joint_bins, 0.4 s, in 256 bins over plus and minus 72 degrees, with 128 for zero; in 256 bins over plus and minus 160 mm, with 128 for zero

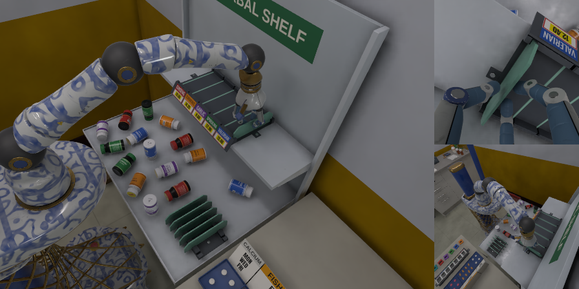R joints 14 51 -3 53 3 67 -106, 683 -165 1022, 15 -3 -99, 1 100 -3, 21, tips 0 -19 147, 16 10 147, -16 9 147. Torso joints 569. Base. Camera 142 -658 1728, 42 50 -76, 81 -59 5

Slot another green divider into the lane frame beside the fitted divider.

129 126 128 127 128 131 127 38 128 128 128 128 128 128 128 128 128 128 128 128 128
